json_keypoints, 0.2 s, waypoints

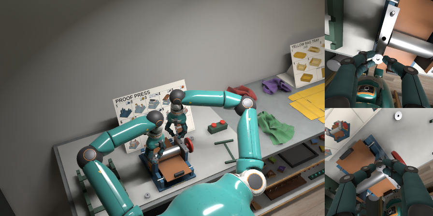R 476 -185 162, 1 -1 -100, -66 -75 0, 14, tips 0 -15 145, 12 16 146, -12 16 146. L 403 -20 159, -1 1 -100, 13 -99 -1, 14, tips 0 16 145, 12 -16 147, -12 -15 146. Base. Camera -372 443 1177, 65 -42 -63, -54 -84 0
{"right": {"points": [474.5, -183.5, 281.9, 486.8, -172.2, 161.8, 464.5, -197.8, 161.9], "thumb": [0.0, -15.3, 144.5], "index": [11.5, 15.8, 145.9], "middle": [-11.5, 15.7, 146.0]}, "left": {"points": [403.3, -21.2, 279.4, 404.8, -37.3, 159.3, 400.5, -3.5, 159.6], "thumb": [0.0, 16.0, 144.9], "index": [11.5, -15.7, 146.7], "middle": [-11.5, -14.7, 146.4]}, "base": [0.0, 0.0, 0.000]}

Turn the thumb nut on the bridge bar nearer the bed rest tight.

{"right": {"points": [475.5, -184.6, 282.1, 485.3, -182.1, 162.1, 466.8, -189.7, 162.1], "thumb": [0.0, 2.2, 136.9], "index": [11.5, 1.6, 140.5], "middle": [-11.5, 0.6, 140.2]}, "left": {"points": [401.3, -21.1, 280.4, 396.9, -30.5, 160.4, 404.3, -11.6, 160.4], "thumb": [0.0, -6.4, 133.7], "index": [11.5, 2.8, 138.7], "middle": [-11.5, 3.2, 138.5]}, "base": [-0.1, 0.2, 0.000]}
